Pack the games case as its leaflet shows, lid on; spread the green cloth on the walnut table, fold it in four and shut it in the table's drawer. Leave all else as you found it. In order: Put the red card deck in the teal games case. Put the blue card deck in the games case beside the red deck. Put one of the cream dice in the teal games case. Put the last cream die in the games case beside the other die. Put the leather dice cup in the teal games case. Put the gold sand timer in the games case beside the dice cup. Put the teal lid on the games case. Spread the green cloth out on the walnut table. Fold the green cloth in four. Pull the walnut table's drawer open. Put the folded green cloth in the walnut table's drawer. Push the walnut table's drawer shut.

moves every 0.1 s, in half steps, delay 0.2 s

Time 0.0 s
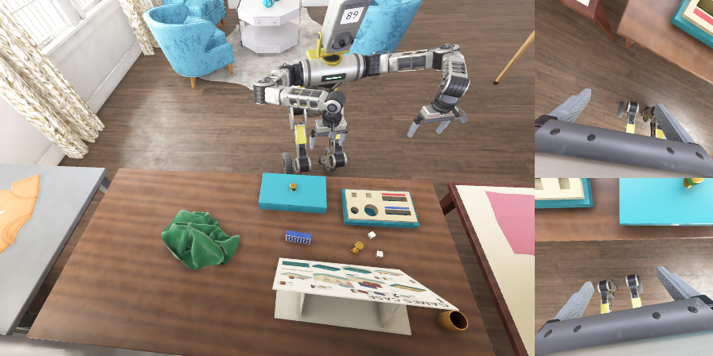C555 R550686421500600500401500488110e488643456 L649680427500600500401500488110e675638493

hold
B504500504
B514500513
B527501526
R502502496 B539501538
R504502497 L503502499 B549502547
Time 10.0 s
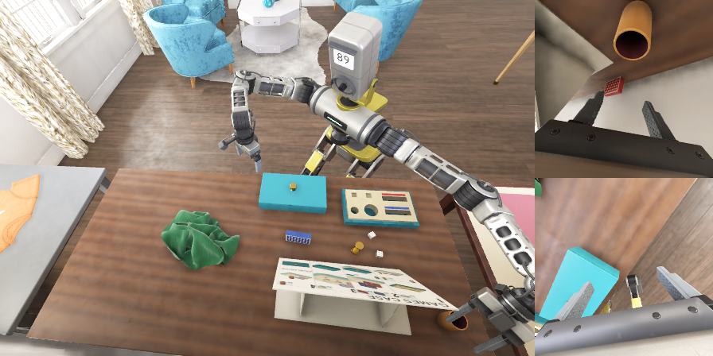C555 R470686403500600500435500576110e466643474 L613690255440571463552500415068e652667346

L448524465490502515500
L449524468491502513500
L449526472492502512500
L448528474493500510500
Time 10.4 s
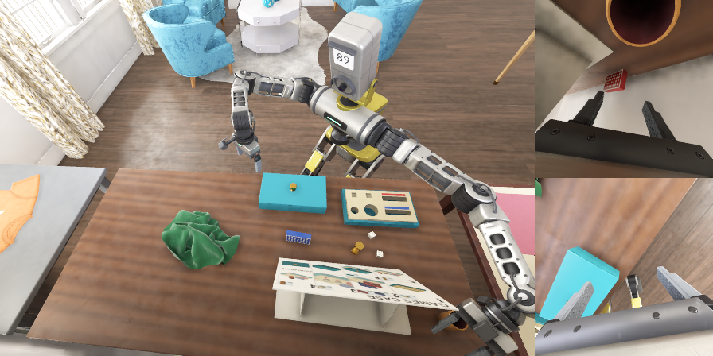C555 R470686403500600500435500576110e466643474 L603695249432562460550500414068e647665343

L448526479496498509500
L449526481496498507500
L452526485497498505500
L453528486498496504500
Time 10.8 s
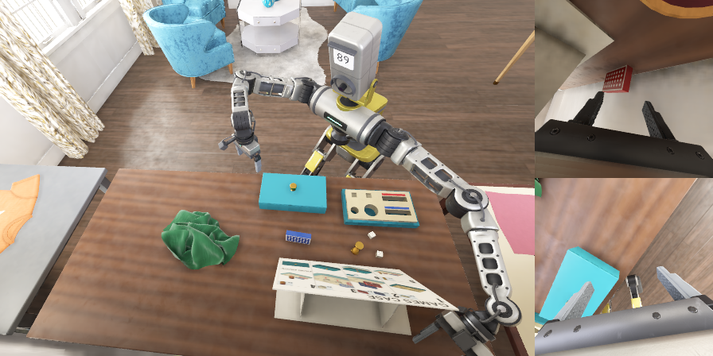C555 R470686403500600500435500576110e466643474 L592701244428555458550500414068e640664339

L460526487
L465524485
L474520485
L481516488
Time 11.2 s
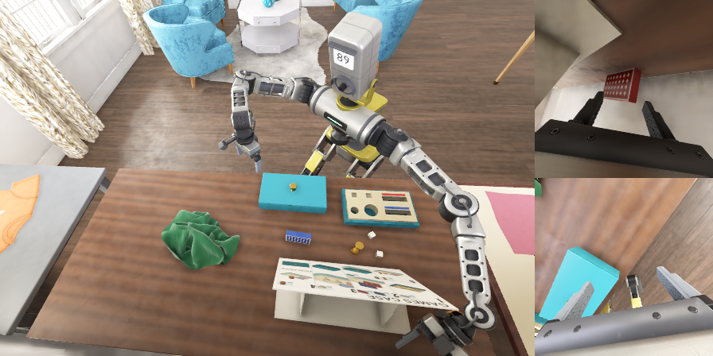C555 R470686403500600500435500576110e466643474 L582707241428553456552500415068e634666336

L488510492
L491508496
hold
hold
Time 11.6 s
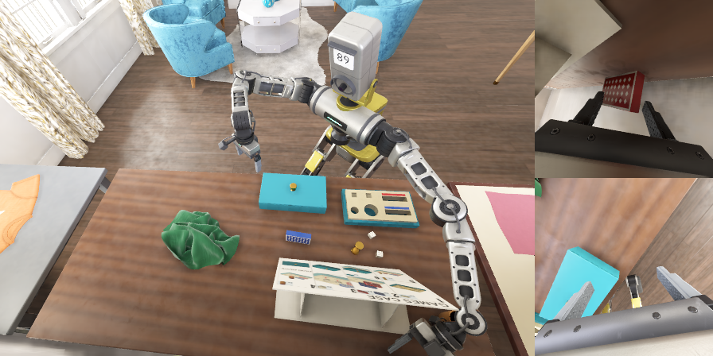C555 R470686403500600500435500576110e466643474 L578710239428553456552500415068e627668334

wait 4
L500500500500500500479
hold
hold
hold
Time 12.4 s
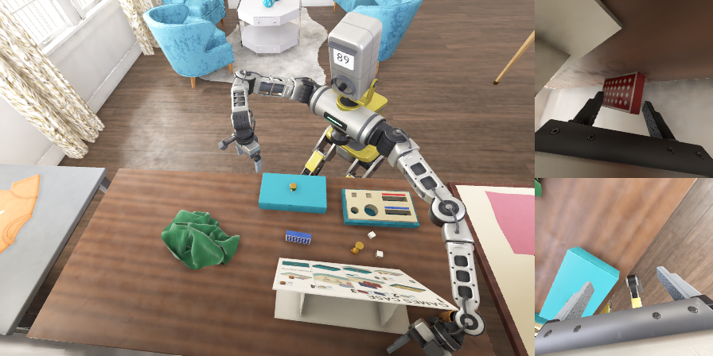C555 R470686403500600500435500576110e466643474 L578711239428553456552500415063e626669333

L500500500500500500493
hold
hold
hold
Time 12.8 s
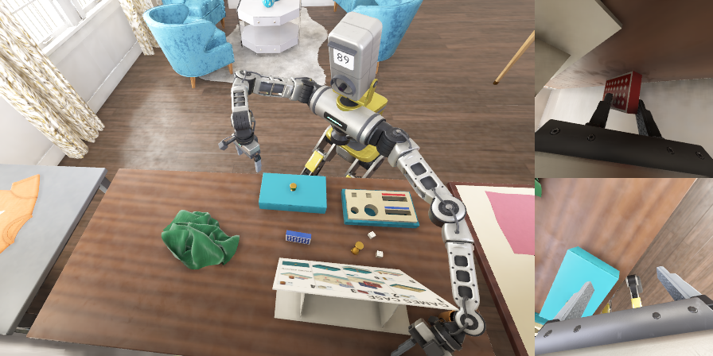C555 R470686403500600500435500576110e466643474 L578711239428553456552500415040e626669333

L500500500500500500493
L501500503
L500500504500500500493
L500500504
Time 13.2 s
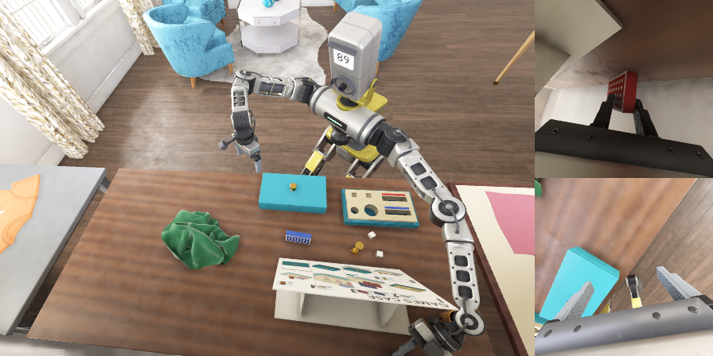C555 R470686403500600500435500576110e466643474 L578711239428553456552500415033e626669333

L500500504500500500489
L503500504
L501500503
hold
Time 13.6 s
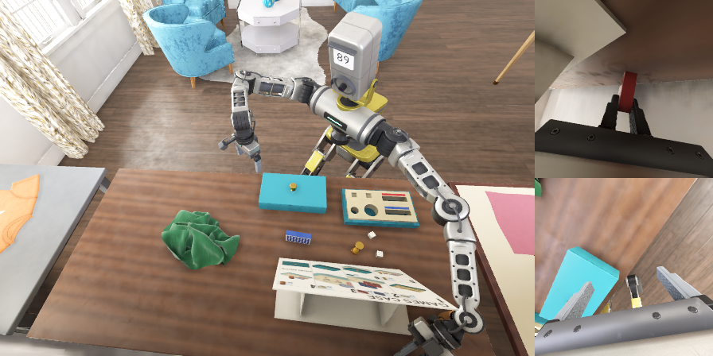C555 R470686403500600500435500576110e466643474 L578711240428553456552500415019e628668334

L499500502500500500495
hold
hold
hold
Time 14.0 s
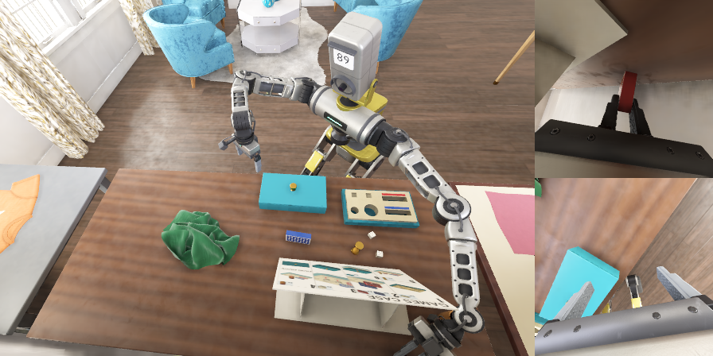C555 R470686403500600500435500576110e466643474 L578711240428553456552500415019e629668334

L509484504
L522470509
L538468508501500498500
L549476504503500495500
L558482500504500493500
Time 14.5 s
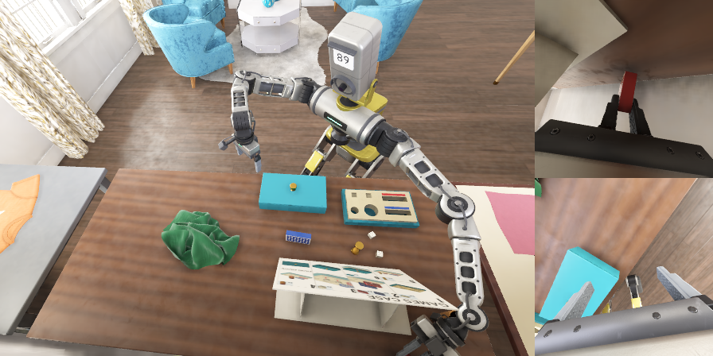C555 R470686403500600500435500576110e466643474 L580708241428553456552500415019e632666335

L565482499504500493500
L564476503503500495500
L559468507502498496500
L558456513
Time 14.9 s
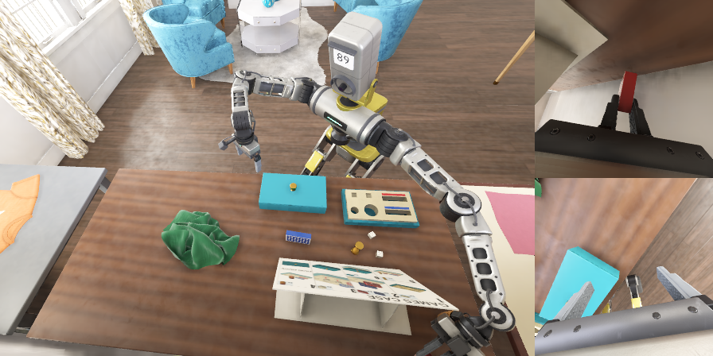C555 R470686403500600500435500576110e466643474 L592703241430558457552500415019e635665336

L556448517
L554440522500498500500
L551436528
L550438534
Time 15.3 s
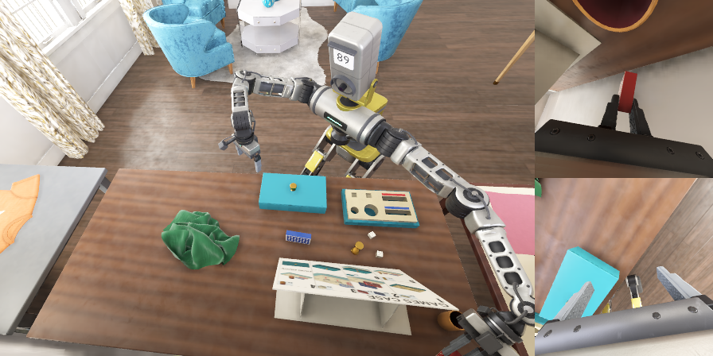C555 R470686403500600500435500576110e466643474 L606694243432559457553499415019e640663339

L546442543500502500500
L542450554501506498500
L538456568502510496500
L533464581504514496500
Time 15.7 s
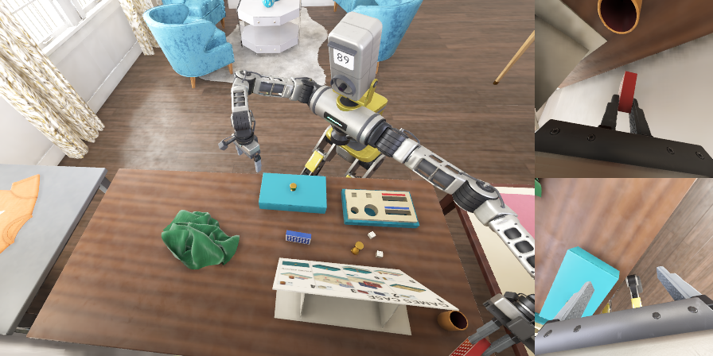C555 R470686403500600500435500576110e466643474 L617681251432560457553499415019e650664345

L528472592505516494500
L521478597504520493500e520544523
L511480599504524493500e516536521
L493486595504528496500e516524521
